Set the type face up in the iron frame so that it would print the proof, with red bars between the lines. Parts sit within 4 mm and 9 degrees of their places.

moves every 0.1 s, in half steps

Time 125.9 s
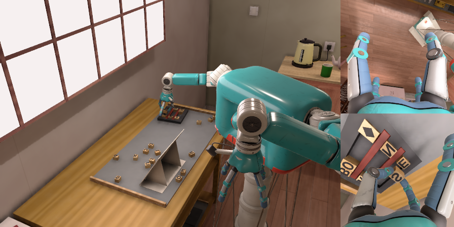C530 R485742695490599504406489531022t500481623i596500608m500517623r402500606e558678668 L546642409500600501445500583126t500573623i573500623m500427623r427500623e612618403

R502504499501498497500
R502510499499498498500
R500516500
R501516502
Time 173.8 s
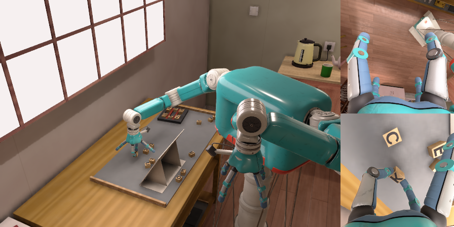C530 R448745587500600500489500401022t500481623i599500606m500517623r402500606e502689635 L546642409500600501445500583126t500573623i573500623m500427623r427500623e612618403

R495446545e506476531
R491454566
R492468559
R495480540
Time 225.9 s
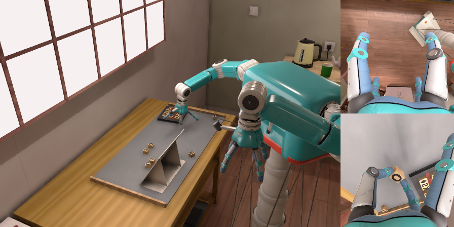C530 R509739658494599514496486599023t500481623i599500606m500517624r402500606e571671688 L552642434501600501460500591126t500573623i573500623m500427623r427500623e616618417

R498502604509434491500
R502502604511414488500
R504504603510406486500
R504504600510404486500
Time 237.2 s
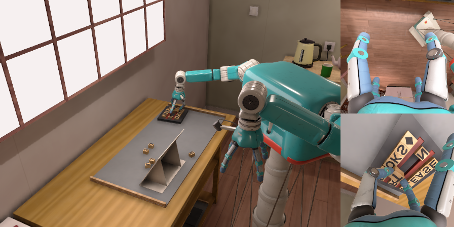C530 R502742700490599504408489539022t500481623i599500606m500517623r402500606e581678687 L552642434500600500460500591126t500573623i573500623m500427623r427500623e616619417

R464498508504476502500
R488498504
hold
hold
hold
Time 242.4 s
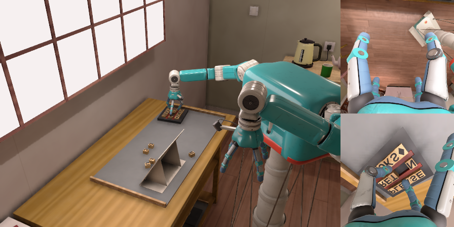C530 R501738690500600501402500521033t500477624i599500606m500523623r402500606e572677686 L552642434500600500459500591126t500573623i573500623m500427623r427500623e616619417

R528502383499470498500
R530504376499468498500
R531502373498468501500
R531502370498466501500
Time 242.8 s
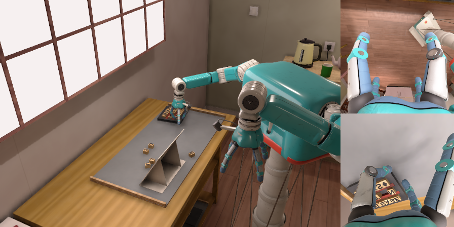C530 R507740662500600500400500497033t500477624i599500606m500523623r402500606e576680686 L552642434500600500460500591126t500573623i573500623m500427623r427500623e616619417

R531504370499466498500
R531504373499468498500
R530502372500468500500
R530502372498466501500
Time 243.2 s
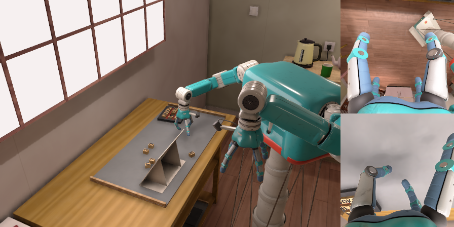C530 R514741634500600501404500472033t500477624i599500606m500523623r402500606e571685681 L552642434500600500460500591126t500573623i573500623m500427623r427500623e616619417

R530502372497466500500
R531502373499468498500
R531504373500468500500
R529504382500470500500
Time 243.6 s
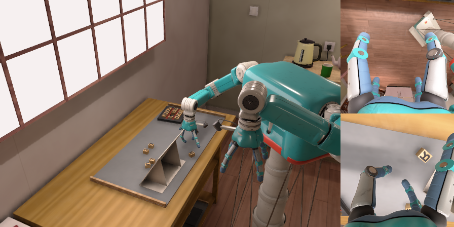C530 R520742606500600501414500449033t500477624i599500606m500523623r402500606e559694669 L552642434500600500459500591126t500573623i573500623m500427623r427500623e616619417

R525500397499474498500
R517498430497482500500
R509500464498490501500e483506475
R505500487500496500500e490498492
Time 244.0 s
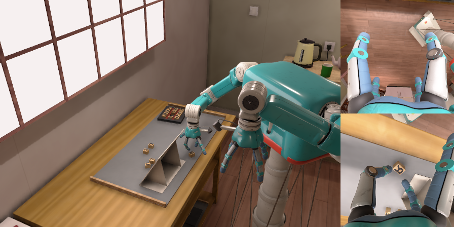C530 R523743592500600500421500439033t500477624i599500606m500523623r402500606e552699658 L552642434500600500459500591126t500573623i573500623m500427623r427500623e616619417

hold
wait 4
R501496502
hold
R501498502
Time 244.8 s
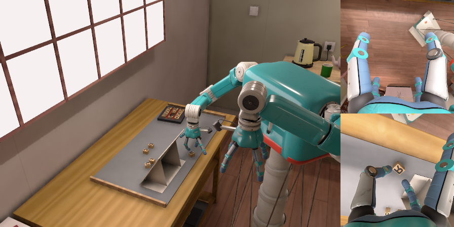C530 R523742592500600500421500439033t500477624i599500606m500523623r402500606e552699658 L552642434500600501459500591126t500573623i573500623m500427623r427500623e616619417

R501498502
hold
R500502500
R500508497500498500500
R499516496
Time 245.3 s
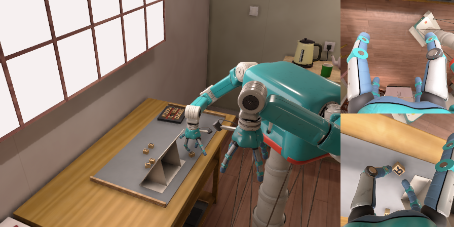C530 R523744592500600500421500438033t500477624i599500606m500523623r402500606e552699658 L552642434500600501460500591126t500573623i573500623m500427623r427500623e616619417

R498526497500498500500
R498528497
R500524497
R502516499
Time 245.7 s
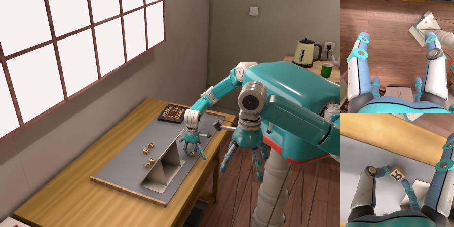C530 R523750591500600500422500438033t500477624i599500606m500523623r402500606e553701657 L552642434500600501460500591126t500573623i573500623m500427623r427500623e616619417

R501508502
R501502502
hold
R502498499
hold
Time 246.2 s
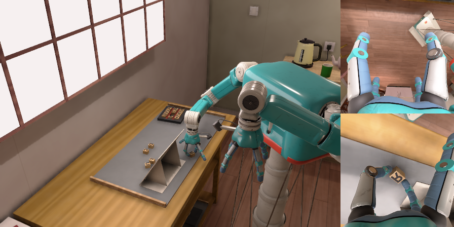C530 R523751591500600500422500438033t500477624i599500606m500523623r402500606e553701657 L552642434500600501459500591126t500573623i573500623m500427623r427500623e616619417

hold
hold
Rt500505500m500494500
hold
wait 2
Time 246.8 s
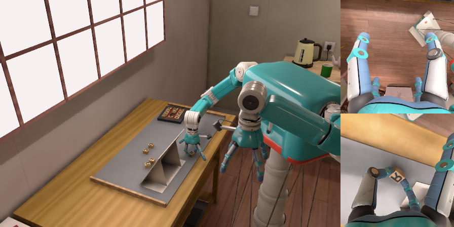C530 R523751591500600500422500438025t500481624i599500606m500519624r402500606e553701657 L552642434500600501460500591126t500573623i573500623m500427623r427500623e616619417

Rt500502499m500495499
Rt500503498m500494498
Rt500504497m500492497
Rm500492497
Rt500505497m500491496
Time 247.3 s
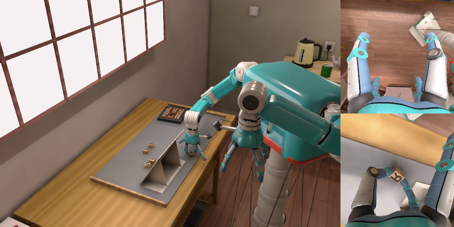C530 R523751591500600500422500438023t500481623i599500606m500517624r402500606e553701657 L552642434500600501460500591126t500573623i573500623m500427623r427500623e616619417

Rt500506498m500491496
hold
hold
R501490502
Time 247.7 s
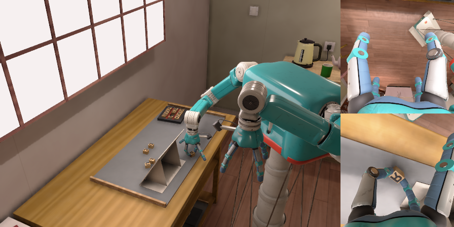C530 R523751591500600500422500438023t500481623i599500606m500517623r402500606e553701657 L552642434500600501460500591126t500573623i573500623m500427623r427500623e616619417

R501480502
R501464502
R499454508
R494460529500508500500
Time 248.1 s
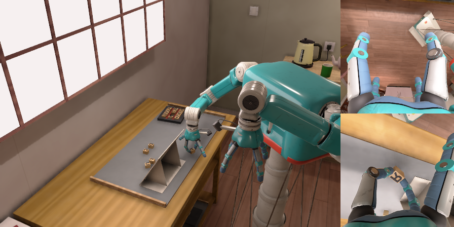C530 R523745592500600500422500438023t500481623i599500606m500517623r402500606e552699658 L552642434500600501459500591126t500573623i573500623m500427623r427500623e616619417

R486474556501516502500
R479488585500524503500
R473496607501532504500
R471498618501534504500
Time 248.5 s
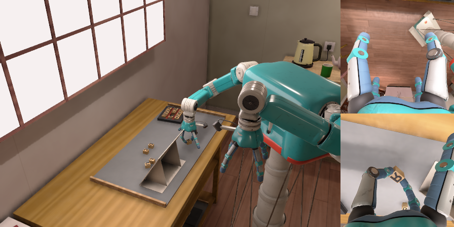C530 R518741609498600501412499453023t500481623i599500606m500517623r402500606e558692670 L552642434500600501459500591126t500573623i573500623m500427623r427500623e616619417

R469498622501534504500
R469498622501536504500
R470498621501536504500
R470498621501534504500e546474531
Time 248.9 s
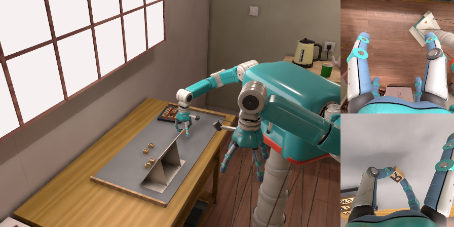C530 R511741636495600501403496478023t500481623i599500606m500517623r402500606e569682682 L552642434500600501459500591126t500573623i573500623m500427623r427500623e616619417

R470498621499534506500
R470500621500536507500
R469500622502536506500
R469498620501534504500
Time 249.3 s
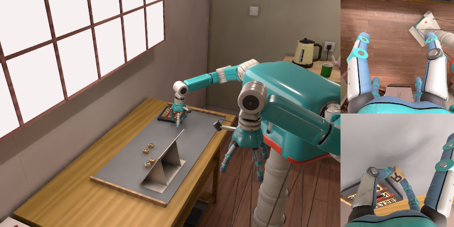C530 R504742663492600503400492505023t500481623i599500606m500517623r402500606e576679686 L553642434500600501459500591126t500573623i573500623m500427623r427500623e616618417

R471498618499534506500
R474498609499532506500
R476498595499528506500
R483498563500518503500
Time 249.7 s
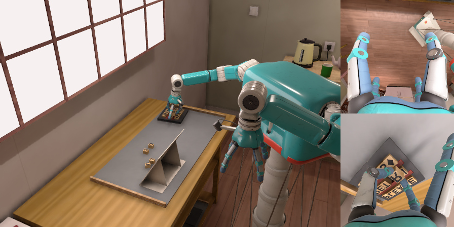C530 R498742687489599504405488528022t500481623i599500606m500517623r402500606e575677686 L553642434500600501459500591126t500573623i573500623m500427623r427500623e616618417

R492498530501508502500
R498498511501504502500
hold
hold
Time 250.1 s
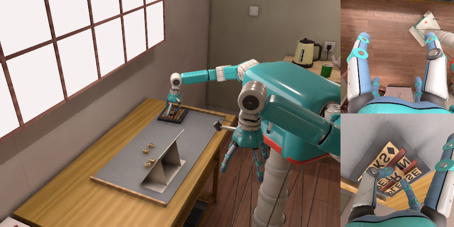C530 R497742691488599504406488532022t500481623i599500606m500517623r402500606e574677686 L553642434500600500459500591126t500573623i573500623m500427623r427500623e616618417

R500498500
hold
R500498500500498500500
R497500500
R496502498498498501500
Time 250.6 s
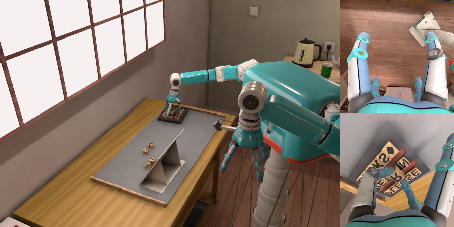C530 R496742691488599504406488532022t500481623i599500606m500517623r402500606e574678686 L553642434500600500459500591126t500573623i573500623m500427623r427500623e616618417

R497504500
R500510500
R500516500
R500514500
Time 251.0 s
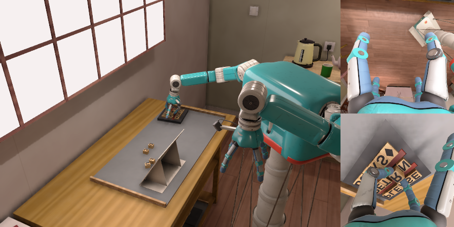C530 R496745691488599503406488531022t500481623i599500606m500517623r402500606e573679685 L552642434500600500460500591126t500573623i573500623m500427623r427500623e616618417

R500508500
R503506500
hold
R502500499500500497500
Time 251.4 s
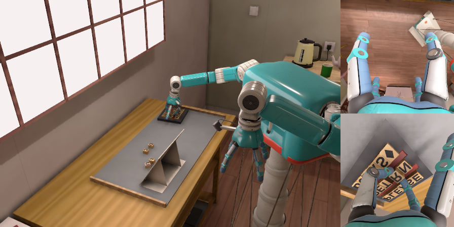C530 R496747691488599503406488531022t500481623i599500606m500517623r402500606e573680685 L552642434500600500460500591126t500573623i573500623m500427623r427500623e616618417

R498500497500500493500
R496502498498500490500
R496502498496500488500
R497500500496500488500
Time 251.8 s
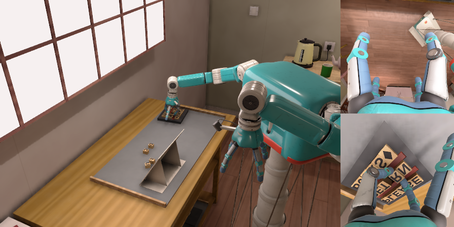C530 R495747691496600502405496531022t500481623i599500606m500517623r402500606e569680683 L552642434500600500460500591126t500573623i573500623m500427623r427500623e616618417

R498498501496500491500
hold
hold
hold
Rt500494500m500508500
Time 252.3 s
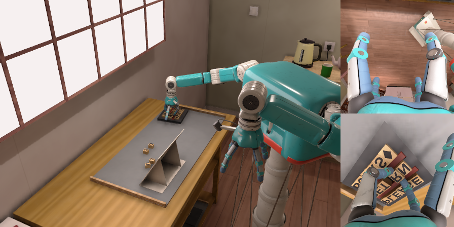C530 R495747691499600500405499531023t500481623i599500606m500517623r402500606e566680682 L552642434500600500459500591126t500573623i573500623m500427623r427500623e616618417

Rt500491500m500509499
Rt500490500
Rt500498500m500504500
Rt500503501m500500501
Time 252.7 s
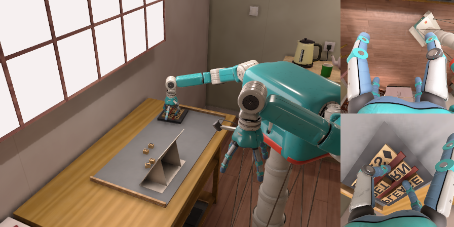C530 R495747691499600500405499531037t500474623i599500606m500525623r402500606e566680682 L552642434500600500459500591126t500573623i573500623m500427623r427500623e616618417

Rt500507501m500498501
hold
Rt500501500
Rt500498500
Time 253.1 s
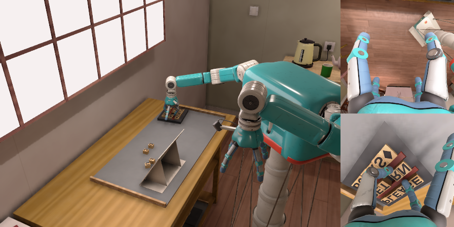C530 R495747691499600500405499531031t500479624i599500606m500523624r402500606e566680682 L552642434500600500459500591126t500573623i573500623m500427623r427500623e616618417

hold
hold
hold
R500490500
R500482500500498500500
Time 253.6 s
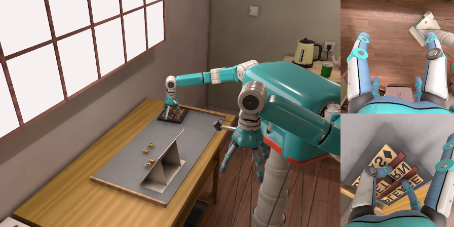C530 R495747691499600500405499531032t500477624i599500606m500523623r402500606e566680682 L552642434500600500460500591126t500573623i573500623m500427623r427500623e616618417

R499482491500492500500
R495488479500480500500
R488492452500456500500
R479492422500432500500
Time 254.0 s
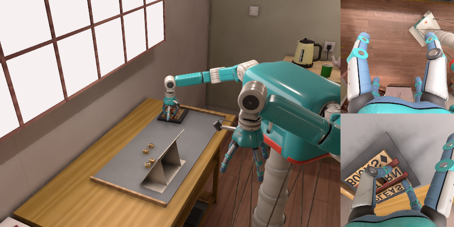C530 R493744683499600500400499507032t500477624i599500606m500523623r402500606e565679682 L552642434500600500460500591126t500573623i573500623m500427623r427500623e616618417

R475492405500416500500
R472492395500408500500
R472492390500404500500
R472492390500404500500
